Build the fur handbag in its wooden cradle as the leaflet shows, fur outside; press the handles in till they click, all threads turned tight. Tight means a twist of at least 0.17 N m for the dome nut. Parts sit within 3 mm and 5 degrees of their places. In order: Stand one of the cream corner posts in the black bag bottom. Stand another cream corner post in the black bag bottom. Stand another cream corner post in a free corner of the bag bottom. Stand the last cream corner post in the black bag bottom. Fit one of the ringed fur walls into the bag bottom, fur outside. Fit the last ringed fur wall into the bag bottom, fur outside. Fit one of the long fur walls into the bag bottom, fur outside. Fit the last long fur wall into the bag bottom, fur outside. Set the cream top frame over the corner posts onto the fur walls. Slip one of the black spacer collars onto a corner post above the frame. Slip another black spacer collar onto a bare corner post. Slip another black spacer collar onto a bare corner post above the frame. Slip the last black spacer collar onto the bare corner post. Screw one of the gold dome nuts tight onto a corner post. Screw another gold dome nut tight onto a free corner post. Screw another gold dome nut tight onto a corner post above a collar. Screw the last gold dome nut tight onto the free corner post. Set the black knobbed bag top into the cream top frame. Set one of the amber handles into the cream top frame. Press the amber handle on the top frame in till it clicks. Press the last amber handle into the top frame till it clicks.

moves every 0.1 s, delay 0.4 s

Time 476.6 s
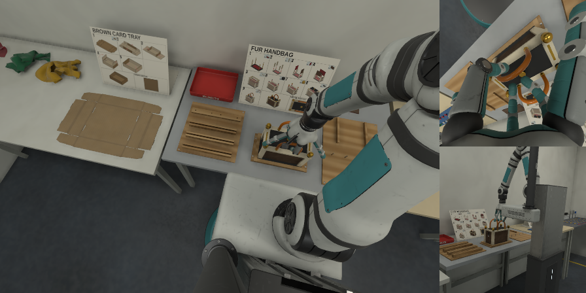C566 R571680332502600501526499597033t500475646i611464631m515520647r486520646l389464631e557529281

R501478500t500490500m506508500r494509500l499500499
R501471502t500490500m506509500r494509500
R502467504
R503465507
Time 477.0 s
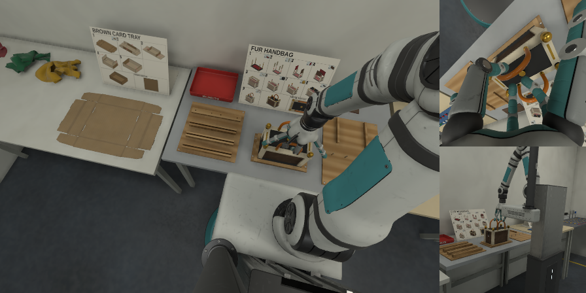C566 R571678332502600501525499597036t500474647i613463629m515521647r485521646l388464630e556529280

R504465511
R504467513
R504476511
R503485507
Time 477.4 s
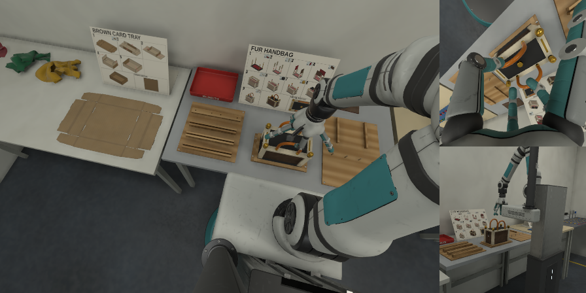C566 R571665333502600501525498597058t500463647i613463629m522530647r479530646l387464629e553526270

R502493503
hold
hold
hold
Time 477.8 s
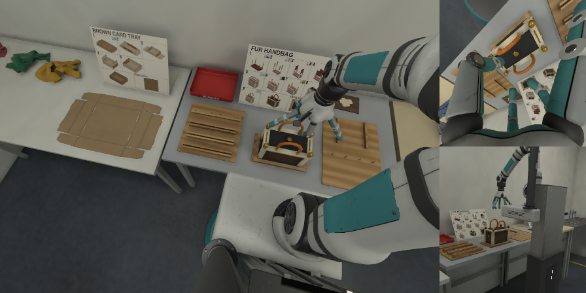C566 R573653338502600501526499597060t500462647i613463629m522531647r478531646l387464629e552525263

hold
hold
R501501499
hold
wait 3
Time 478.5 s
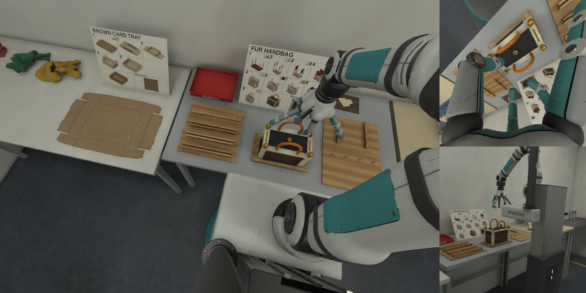C566 R573652339502600501526499597060t500462647i613463629m522531647r478531646l387464629e552525262

hold
hold
hold
hold
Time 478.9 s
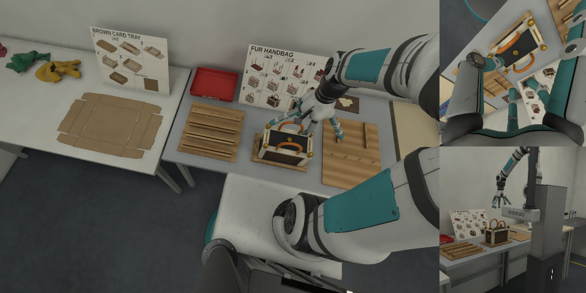C566 R573652339502600501526499597060t500462647i613463629m522531647r478531646l387464629e552525263

hold
hold
hold
hold
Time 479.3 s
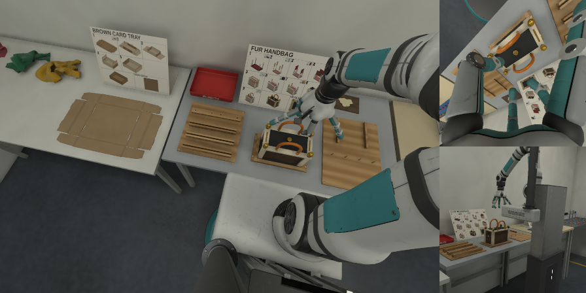C566 R573652339502600501526499597060t500462647i613463629m522531647r478531646l387464629e552525263

done
